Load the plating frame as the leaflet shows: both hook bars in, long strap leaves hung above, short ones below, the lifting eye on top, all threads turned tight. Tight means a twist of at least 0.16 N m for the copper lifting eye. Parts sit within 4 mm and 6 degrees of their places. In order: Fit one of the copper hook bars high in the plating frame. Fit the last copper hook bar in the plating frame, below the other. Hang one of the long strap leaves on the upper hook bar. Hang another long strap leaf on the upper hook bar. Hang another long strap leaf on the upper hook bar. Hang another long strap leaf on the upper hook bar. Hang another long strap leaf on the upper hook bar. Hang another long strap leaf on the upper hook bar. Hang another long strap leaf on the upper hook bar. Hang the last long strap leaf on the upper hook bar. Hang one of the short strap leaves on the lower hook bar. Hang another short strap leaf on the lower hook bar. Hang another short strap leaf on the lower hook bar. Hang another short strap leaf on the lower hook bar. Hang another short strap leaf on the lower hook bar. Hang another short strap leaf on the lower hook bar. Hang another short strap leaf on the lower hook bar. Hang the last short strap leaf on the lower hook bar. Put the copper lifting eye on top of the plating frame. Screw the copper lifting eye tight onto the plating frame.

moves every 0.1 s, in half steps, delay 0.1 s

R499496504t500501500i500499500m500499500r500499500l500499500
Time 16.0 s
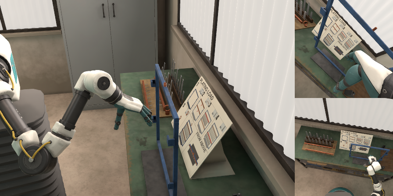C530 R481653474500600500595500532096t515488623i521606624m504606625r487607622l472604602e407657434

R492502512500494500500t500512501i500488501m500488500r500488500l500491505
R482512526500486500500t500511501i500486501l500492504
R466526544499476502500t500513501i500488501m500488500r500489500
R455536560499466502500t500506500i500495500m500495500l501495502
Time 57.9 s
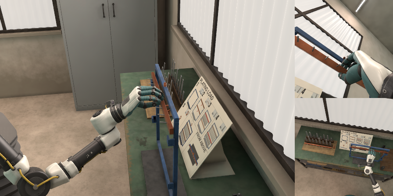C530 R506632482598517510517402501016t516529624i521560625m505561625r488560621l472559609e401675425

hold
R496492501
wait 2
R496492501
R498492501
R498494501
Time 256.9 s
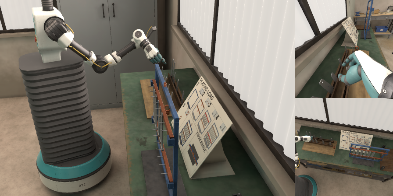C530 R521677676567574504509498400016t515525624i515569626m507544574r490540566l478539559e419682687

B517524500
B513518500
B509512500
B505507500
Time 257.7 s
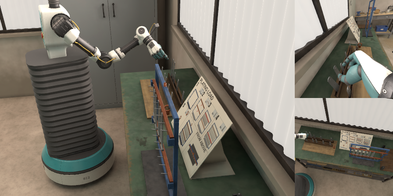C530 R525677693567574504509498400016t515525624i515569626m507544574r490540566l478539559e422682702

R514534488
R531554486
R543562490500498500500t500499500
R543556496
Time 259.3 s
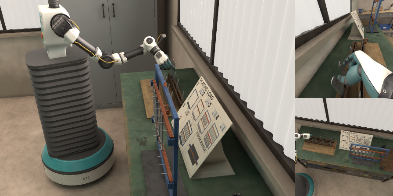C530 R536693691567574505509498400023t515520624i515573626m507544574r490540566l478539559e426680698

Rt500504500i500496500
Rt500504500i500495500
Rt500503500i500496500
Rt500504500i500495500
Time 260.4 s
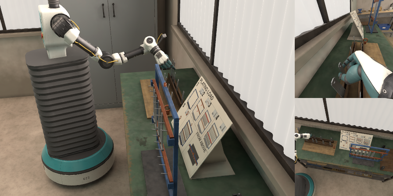C530 R536693690567574504509498400009t515529624i516562625m507544571r490540563l479539556e426680697

hold
R499496502m500500498r500501498l500501499
hold
hold
hold
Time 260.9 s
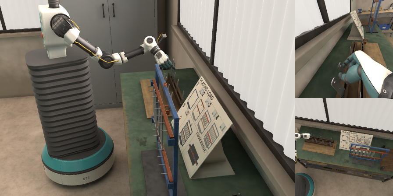C530 R537693690567574504509498400008t515530624i516563625m507544567r490541560l478540554e427680698

R487496500
R481492501
R481476501
R487454500
R490426499
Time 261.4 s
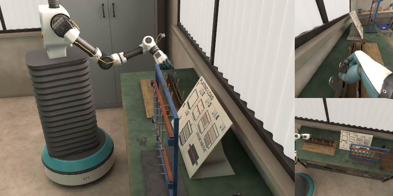C530 R534692690567575504509498400008t515530624i516563625m507544567r490541559l478541554e425681698

R487404500
R479386500
R471378498
R466378490499500498500
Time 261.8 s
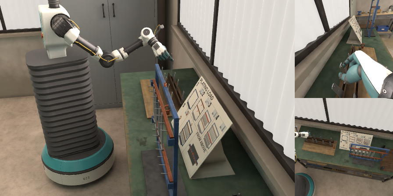C530 R532676690567574505509498400008t515530624i516563625m507544567r490541559l478541554e428678699

R463386478499500496500
R457412449501500490500
R451436419503500484500
R447458397502500480500
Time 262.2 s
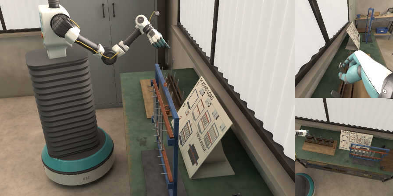C530 R525655685569572505509498400008t515530624i516563625m507544567r490541559l478541554e431675699

R445464392502500478500
R447466397502500478500
R451468406502500480500
R461474428501500484500
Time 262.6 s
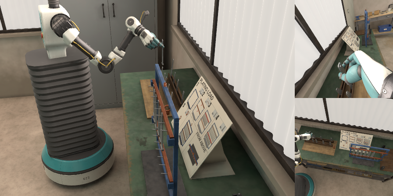C530 R517648667577563506509499400008t515530624i516563625m507544567r490541559l478541554e428682677

R473482452499500489500
R484488478
hold
hold
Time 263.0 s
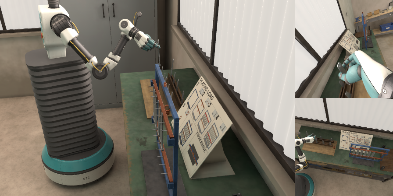C530 R511644654583555507509498400008t514530624i516563625m507544567r490541559l478541554e423682658

hold
Rt502506498
R498496499501500498500
hold
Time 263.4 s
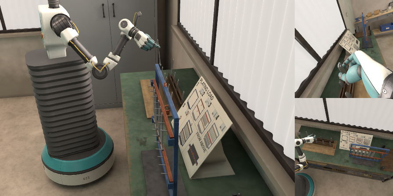C530 R510644654583555506509498400008t515530624i516563625m507544567r490541559l478541554e423682658

hold
hold
hold
B499498500
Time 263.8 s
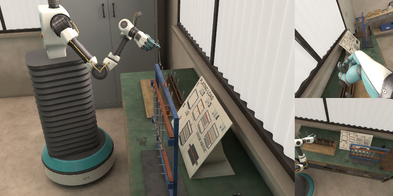C530 R511644653584554507509499400008t515530624i516563625m507544567r490541559l478541554e423682658

B497495500
B494492500
B492489500
B490486500
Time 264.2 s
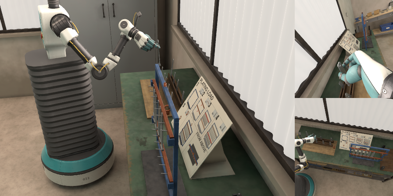C530 R510644652584554507509498400008t515530624i516563625m507544567r490541559l478541554e423682655

B489484500
B487481500
B485479500
B483476500
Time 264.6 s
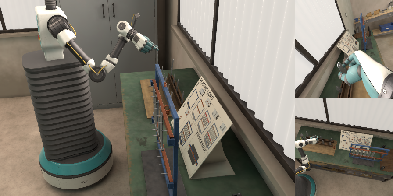C530 R508644643584554507509498400008t515530624i516563625m507544567r490541559l478541554e421682647

B482474500
B480472501
B479470501
B477468500
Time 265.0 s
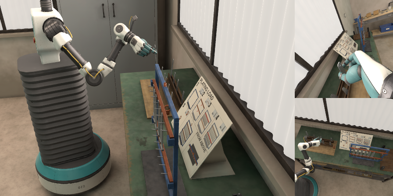C530 R505644630584554507509499400008t515530624i516563625m507544567r490541559l478541554e418682634

B476466500
B475464500
B474463500
B473462500
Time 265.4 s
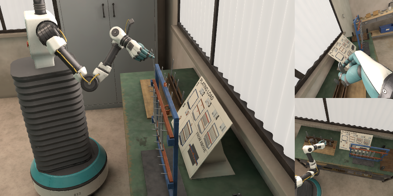C530 R501644614584554507509499400008t515530624i516563625m507544567r490541559l478541554e414682617

Rt500505499 B473461500
B472460500
B471458500
B471458501
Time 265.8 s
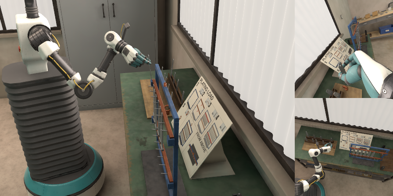C530 R496644594584554507509498400008t515530624i516563625m507544567r490541559l478541554e409682598

B470458501
B470458500
B471458500
B471458500
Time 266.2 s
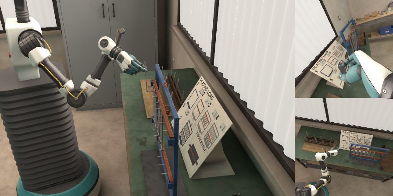C530 R491644572584554507509499400008t515530624i516563625m507544567r490541559l478541554e404682577

B471458500
B471459500
B471459500
B472461500
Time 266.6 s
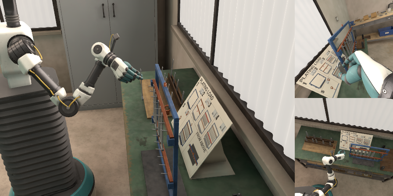C530 R487644554584554507509498400008t515530624i516563625m507544567r490541559l478541554e399682556

B473462501
B474463501
B475464500
B477466500
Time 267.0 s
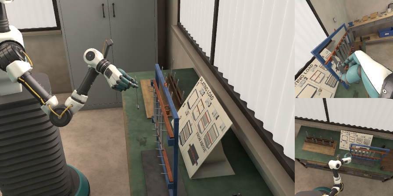C530 R481644532584554507509499400008t515530624i516563625m507544567r490541559l478541554e394682536

B478468500
B479470500
B480472500
B482474500
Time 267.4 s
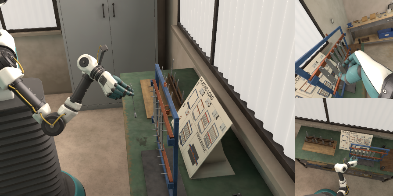C530 R478644515584554507509499400008t515530624i516563625m507544567r490541559l478541554e390682520

B483476500
B485478500
B487481500
B488484500
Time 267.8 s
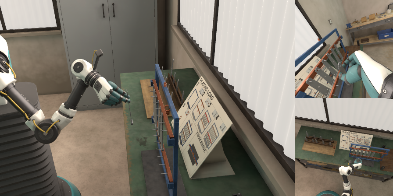C530 R475644503584554507509499400008t515530624i516563625m507544567r490541559l478541554e387682507

B490487500
B492489501
B495492500
B496494500
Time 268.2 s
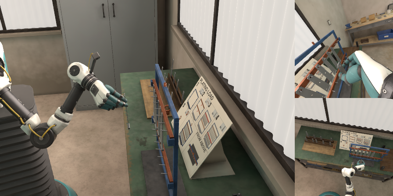C530 R473644496584554507509499400008t515530624i516563625m507544567r490541559l478541554e386682500

hold
hold
hold
hold
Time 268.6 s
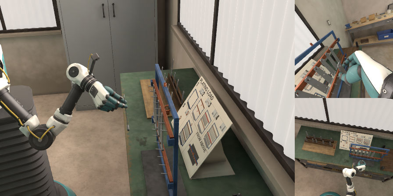C530 R473644494584554507509499400008t515530624i516563625m507544567r490541559l478541554e385682498

hold
hold
R508496481
R520496462
